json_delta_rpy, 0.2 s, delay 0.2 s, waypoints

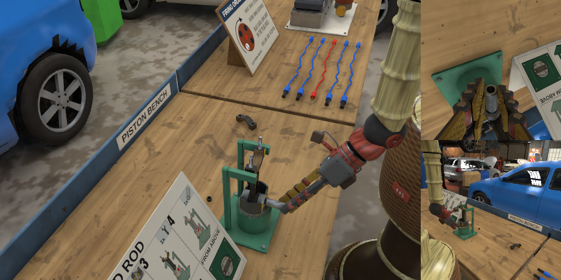R 527 -18 115, 66 -12 -74, 60 68 42, 19. Base. Camera 845 473 814, -20 -73 -65, -95 30 -5

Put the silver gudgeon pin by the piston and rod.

{"arm": {"position": {"x": 3.1, "y": -3.9, "z": 0.6}, "rotation": {"roll": 0.5, "pitch": -0.3, "yaw": -0.7}, "grip": 0.08}, "base": {"forward": -0.5, "left": -0.1, "turn_left": 0.0}}
